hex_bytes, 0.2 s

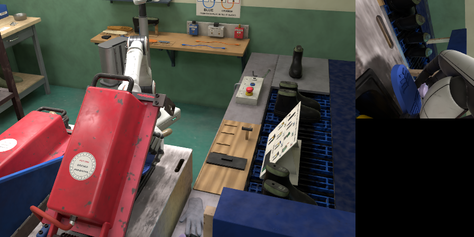R -165 928 1196, -26 78 -57, 95 10 -31, 40, tips 22 25 177, 21 109 178, 9 64 89, -14 61 79, -31 60 72. Base. Camera 1947, -2 52 85, 100 3 0

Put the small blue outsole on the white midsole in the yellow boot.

6BF6D693976B78F85DD29800800800800800800800800800800800800800800800800800800
